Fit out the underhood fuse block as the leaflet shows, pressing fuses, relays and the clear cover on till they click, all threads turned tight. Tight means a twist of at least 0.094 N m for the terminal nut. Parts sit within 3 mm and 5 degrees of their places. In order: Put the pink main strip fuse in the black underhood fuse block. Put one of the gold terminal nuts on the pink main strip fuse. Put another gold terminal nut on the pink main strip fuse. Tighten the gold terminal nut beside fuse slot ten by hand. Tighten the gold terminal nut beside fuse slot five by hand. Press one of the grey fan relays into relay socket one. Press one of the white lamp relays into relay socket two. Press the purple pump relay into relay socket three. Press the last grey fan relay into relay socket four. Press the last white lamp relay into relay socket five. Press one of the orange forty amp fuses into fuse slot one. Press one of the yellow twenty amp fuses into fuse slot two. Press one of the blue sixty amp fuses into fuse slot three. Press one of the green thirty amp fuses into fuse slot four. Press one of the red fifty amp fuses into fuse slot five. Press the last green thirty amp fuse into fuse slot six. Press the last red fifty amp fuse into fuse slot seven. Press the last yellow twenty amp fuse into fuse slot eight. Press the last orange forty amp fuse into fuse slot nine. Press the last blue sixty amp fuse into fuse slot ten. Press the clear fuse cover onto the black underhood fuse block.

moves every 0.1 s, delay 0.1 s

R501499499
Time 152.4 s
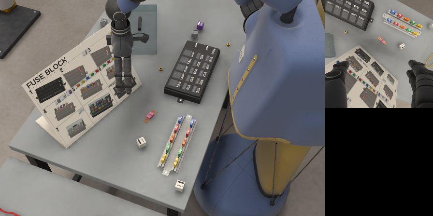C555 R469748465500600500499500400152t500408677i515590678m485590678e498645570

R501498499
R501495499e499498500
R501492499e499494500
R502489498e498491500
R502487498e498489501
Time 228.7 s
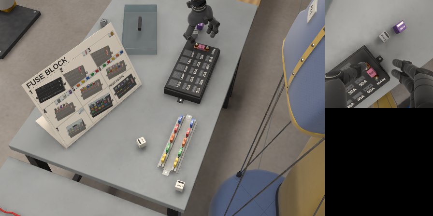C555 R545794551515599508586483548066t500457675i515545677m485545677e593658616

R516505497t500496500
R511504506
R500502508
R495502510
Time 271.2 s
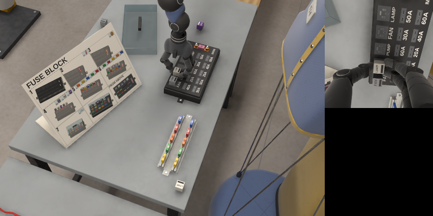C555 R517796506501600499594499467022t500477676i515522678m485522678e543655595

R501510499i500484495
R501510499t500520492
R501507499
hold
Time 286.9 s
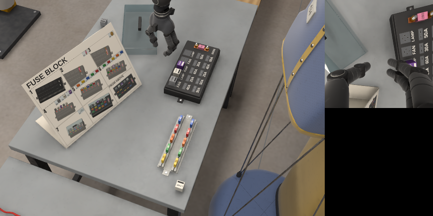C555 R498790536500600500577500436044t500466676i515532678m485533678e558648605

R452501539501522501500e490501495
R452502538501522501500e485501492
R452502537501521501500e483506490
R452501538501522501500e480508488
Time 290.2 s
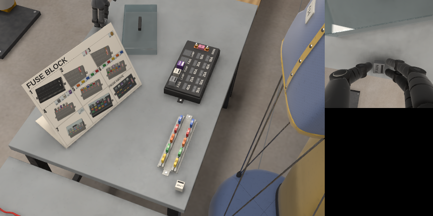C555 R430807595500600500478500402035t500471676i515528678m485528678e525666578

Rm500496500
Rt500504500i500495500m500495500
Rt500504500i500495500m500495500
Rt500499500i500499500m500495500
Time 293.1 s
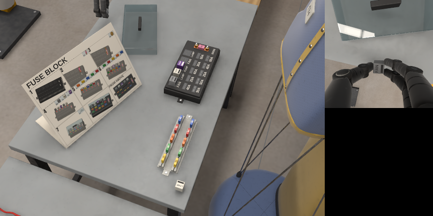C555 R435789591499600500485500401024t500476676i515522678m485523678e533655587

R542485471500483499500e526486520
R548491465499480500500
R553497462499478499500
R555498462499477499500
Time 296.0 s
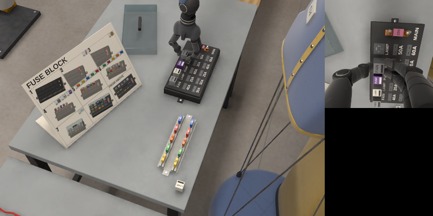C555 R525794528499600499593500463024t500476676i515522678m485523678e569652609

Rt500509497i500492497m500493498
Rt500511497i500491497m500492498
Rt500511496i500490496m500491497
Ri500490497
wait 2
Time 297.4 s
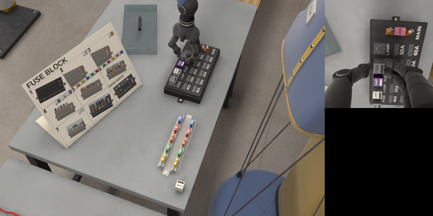C555 R525796527500600498593499463023t500477676i515522678m485522678e568653609

hold
R501505498t500513496i500489497m500490497
R501509498t500519493i500484494m500485495
R501510499t500520492i500483494
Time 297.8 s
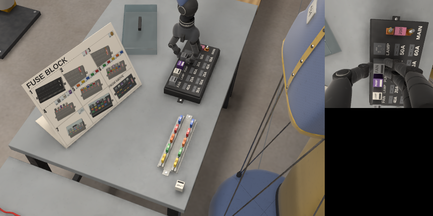C555 R525797527500600498593499463022t500477676i515522678m485522678e568654609

R501510499m500484494
R501508499m500485495
hold
hold
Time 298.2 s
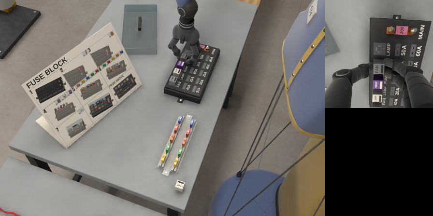C555 R525798527500600499593499463021t500477675i515521677m485522677e567654608

R501502499
R501497499
R501497499
R501497499
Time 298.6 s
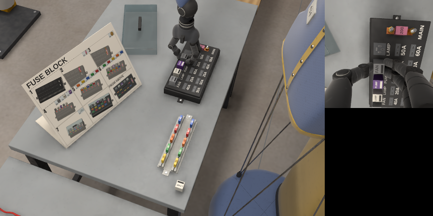C555 R525798527501600498593499463022t500477676i515521678m485522677e568654609

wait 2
R501498499t500510497i500492498m500492498
R501499499t500501500i500500501m500500501
Rt500499500i500502500m500502500
Rt500498500i500503500m500503500
Rt500497499i500504499m500504499
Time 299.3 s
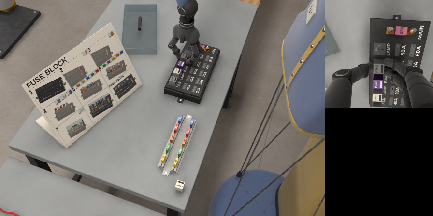C555 R525798527500600498593499463026t500475676i515523678m485524678e568654609

R501498499
R501495498t500498500
R501492498t500498500i500502500e501495500
R501488499t500498501m500501501
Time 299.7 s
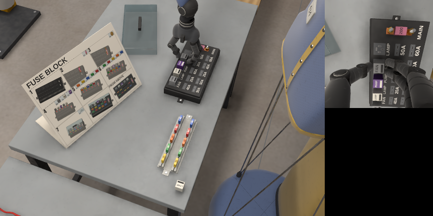C555 R525797527500600498593499462032t500472676i515526677m485527677e568654609

R500485499t500494501i500506501m500505501
R501484497500499500500
R501485493500498499500m500504500
R500487485501496499500i500502500
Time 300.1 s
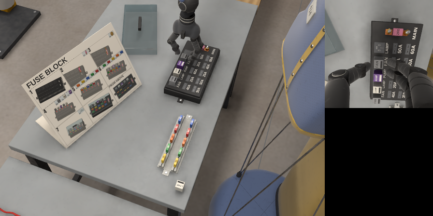C555 R525791527500600498593499463041t500467677i515531678m485531678e569651610

R499491475501493500500
R499496464500490500500e469503485
R500499455500487500500e459505479
R499499446500484500500e450507472
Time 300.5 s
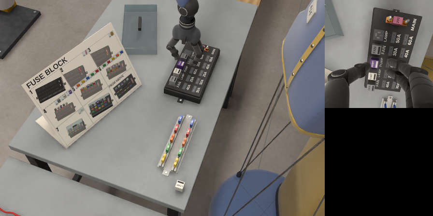C555 R525788514501600499597499476043t500467677i515533678m485532678e559651605

R498500440500483500500e443509463
R498500438500483500500e443511458
R499500439500482500500e446510455
R500500440500482500500e449510451
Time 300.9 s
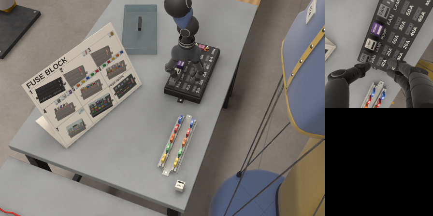C555 R523789488501600499600499502043t500467677i515533678m485532678e533655588

R500500440500483501500e453511449
R499500439500483501500e456512445
R499499438500482500500e458509441
R499500437500482500500e462509439
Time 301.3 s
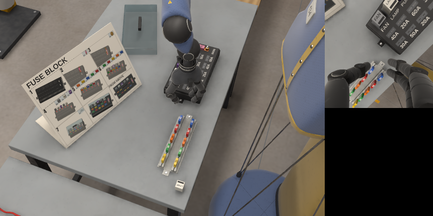C555 R523789462500600500596500529043t500467677i515533678m485532678e510660562

R499500437500482500500e467509438
R499500437500482500500e471507438
R499500437500482500500e475505438
R499500437499481500500e480504438
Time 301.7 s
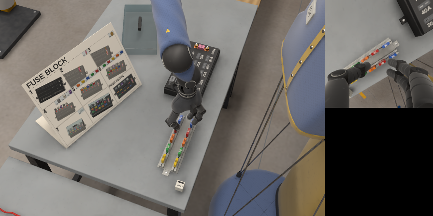C555 R522790434501600500584499555043t500467677i515533678m485532678e493663531

R499500438499481501500
R499499438500482501500
R499499437500482500500
R499502441500483500500
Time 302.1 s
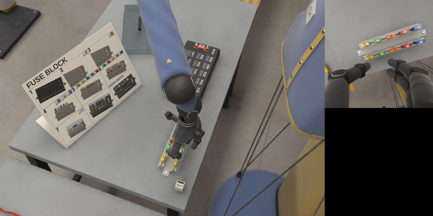C555 R521790406501600500564499576043t500467677i515533678m485532678e485665501

R500505447499485501500
R500505456499487501500e500504459
R500505465499490501500e500500468
R500505476499493500500e501502479
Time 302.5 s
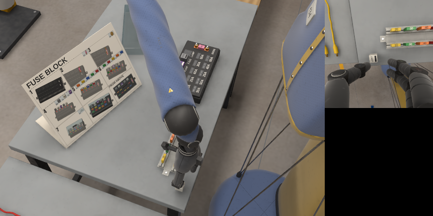C555 R520793385501600501546499589043t500467677i515533678m485532678e484667477

R501504485500496500500e501505489
R501502493e501504496
hold
hold
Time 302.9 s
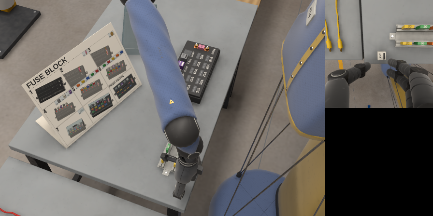C555 R520795379501600501541499591043t500467677i515533678m485532678e484668470

hold
hold
hold
R498503501500498500500
R496507504500497500500
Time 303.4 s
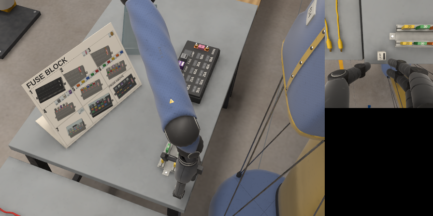C555 R520795379500600500541499591043t500467677i515533678m485532678e484668470

R494511507500496500500
R493515508499495501500
R495517507499496501500
R498516504500498500500t500503500i500496500m500496500
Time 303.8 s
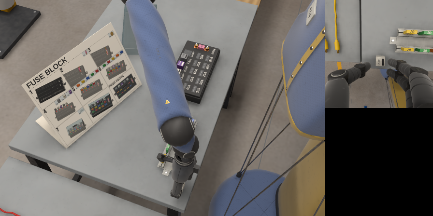C555 R517800382500600500535500594043t500467677i515533678m485532678e485670473

R499513501500499500500t500503499i500497499m500498499
R500508499t500503500i500497500m500497500
R501503499t500504499i500497499m500497499
Rt500501500i500499500m500499500
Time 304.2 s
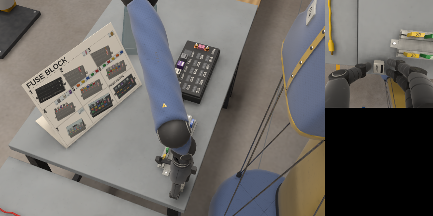C555 R516806383500600500533500594038t500469676i515530678m485530678e485673474

Rt500503499i500497499m500497499
Rt500502501i500498501m500498501
Rt500503501i500496501m500497501
Rt500503501i500496501m500497501
Rt500505500i500495500m500495500
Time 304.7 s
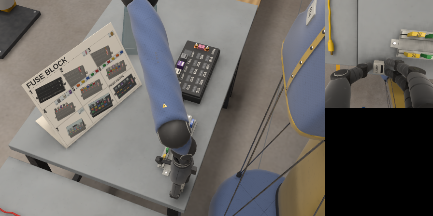C555 R516806383500600500533500594031t500473677i515527678m485527678e485674474

Rt500505500i500494500m500494500
Rt500501500i500494500m500495500
Rt500503499i500497499m500498499
Rt500508497i500495498m500495498
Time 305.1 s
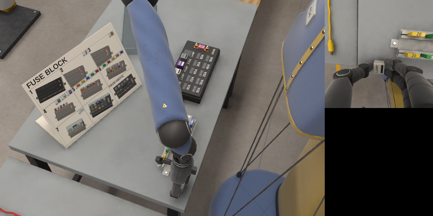C555 R516806383500600500533500594025t500475677i515523679m485523679e485674474

Rt500513495i500493497m500493497
Rt500513495i500492497m500492497
Rt500513496i500490497m500491497
Rt500512496
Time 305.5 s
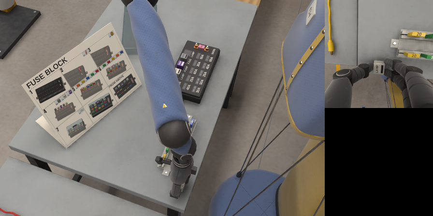C555 R516806383500600500533500594023t500477676i515522678m485523678e485674474

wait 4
R501496499t500510497i500491497m500492498
R501492499i500492497m500493498
R501488499t500509497
R501485499t500508497i500493497
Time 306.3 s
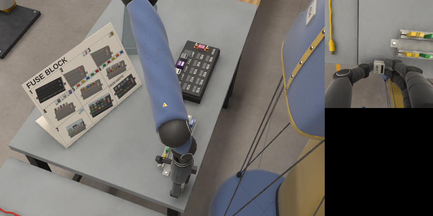C555 R516805383500600500533500594023t500477676i515522678m485523678e485673475

R501479500i500493498m500494498
R501474500t500508498
R501469500
R501467502501501500500
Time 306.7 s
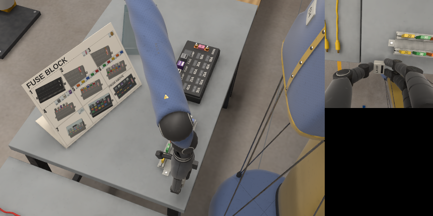C555 R516796383500600499533501594023t500477676i515522678m485523678e484667476

R502467510501503500500i500494498e496475512
R502468518500506499500e496463516
R503474529500509499500e497459522
R504479539501511500500t500507497e499471534
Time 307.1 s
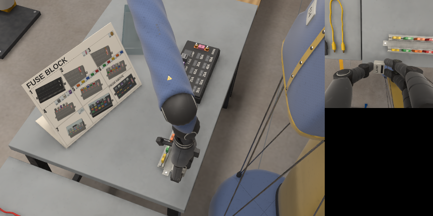C555 R517782388500600499538501592023t500477677i515522678m485523678e482654480

R505486549500514499500e503486552
R505492557500517499500e507495562
R505496561501518499500e510498565
R506499562501518499500e514499567
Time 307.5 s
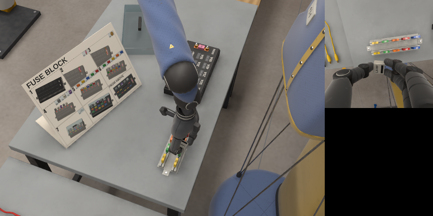C555 R518775409500600499557501582023t500476676i515522678m485522678e483645500

R507500561501519500500e518501568
R507499559501518500500
R506500553501516499500e526507566
R505499547501514499500
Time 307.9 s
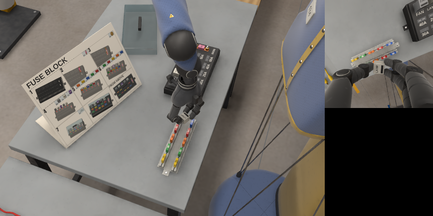C555 R521775437500600499578501563023t500476676i515522678m485522678e491645530

R504499546501514500500
R505499551501515500500
R506499556501517500500
R506499557500517500500e549493564
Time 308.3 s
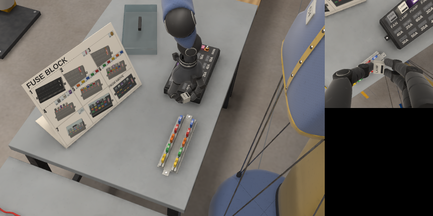C555 R523775460501600499590500543023t500476676i515522678m485522678e504647556

R506499557500517500500
R506499556501517500500
R506499555501517499500
R505498555501517499500e562494550
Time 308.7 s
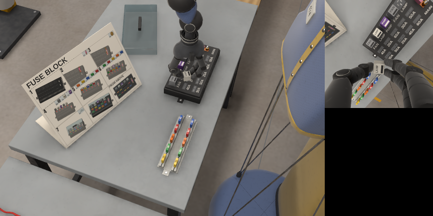C555 R525775486500600499598500518023t500476676i515522678m485522678e527644583

R505498556501516500500e565493545
R506500556501517500500e567496541
R507502558501518500500e570499537
R505505555501516500500e564500530
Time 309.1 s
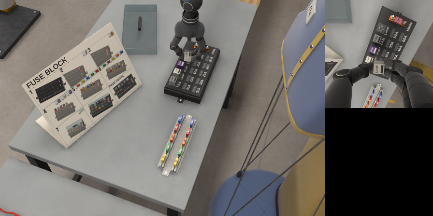C555 R527775511501600499600499491023t500476676i515522678m485522678e555642603

R505511548501514500500e553504521
R504517537501512500500e540510513
R503522527501508500500e527513508
R502524517501505500500e514510505
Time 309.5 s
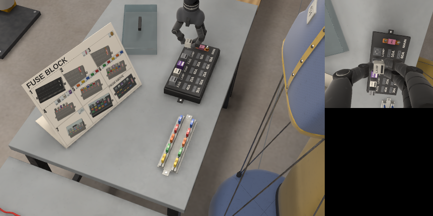C555 R529781533501600499595498469023t500476676i515522678m485522678e578644613

R501524508
R501519503501501501500
R501514499
R502508499
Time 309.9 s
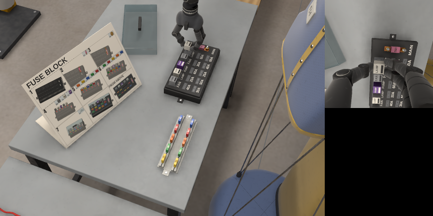C555 R529791539501600499593498464023t500476676i515522678m485522678e580648614

R501502499
hold
hold
Rt500511497i500491497m500492498
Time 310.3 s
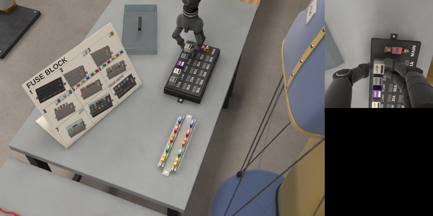C555 R529794539501600500593499464023t500477676i515522678m485522678e580650613

Rt500512496i500490497m500491497
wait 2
R501499498
R501499497
R501501497
R501503498
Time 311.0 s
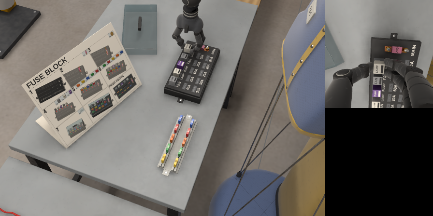C555 R529794538501600500593499464023t500477676i515522678m485522678e579650613

R501504499
R501503499e506506502
hold
hold
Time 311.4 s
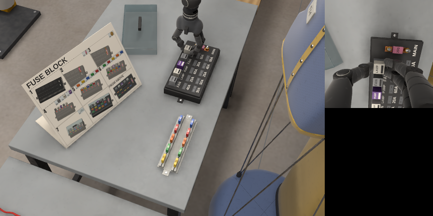C555 R529796538501600500593499464022t500477676i515522678m485522678e579651613

hold
R501505498t500517494i500486495m500486496
R501510498t500521492i500483494m500484494
R501510499
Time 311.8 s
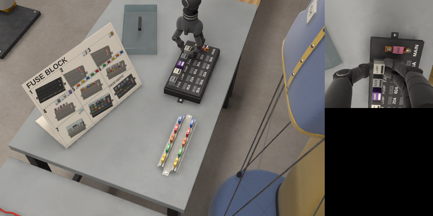C555 R529797538501600500593499464022t500477676i515522678m485522678e579652613

R501510499m500484494
Rt500521492
hold
hold
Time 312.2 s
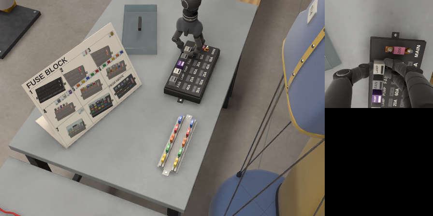C555 R529798538501600500593499464021t500478676i515522678m485522677e579653613

R501501498
R502496498
R502496498
hold
hold
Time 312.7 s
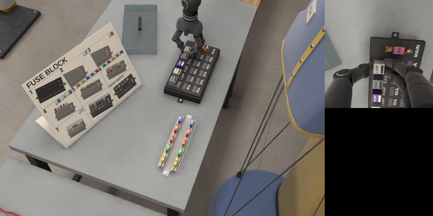C555 R529798538501600500593499464022t500477676i515522678m485522677e579653613

R501498498t500511496i500491497m500492497
Rt500501500i500500501m500500501
Rt500499500i500502500m500502500
Rt500498500i500503500m500503500
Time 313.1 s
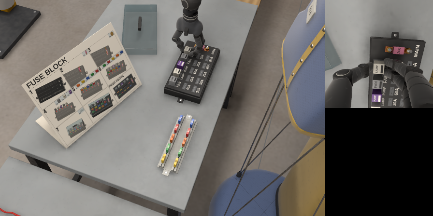C555 R529798538501600500593499464024t500476677i515523679m485523678e579653613

Rt500497499i500504499m500504499
Rt500496500i500505500m500504500
R501495499t500496500
R501492499
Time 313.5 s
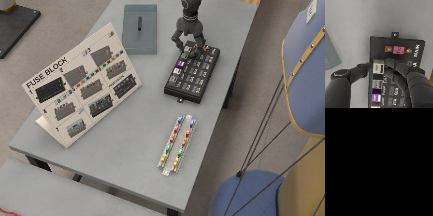C555 R529797538501600500593499464032t500472676i515527678m485527678e579653613

R501488499m500502500
R500485498t500504500i500496500m500497500
R500483494t500505500i500495500m500496500
R500484489t500505500i500495500
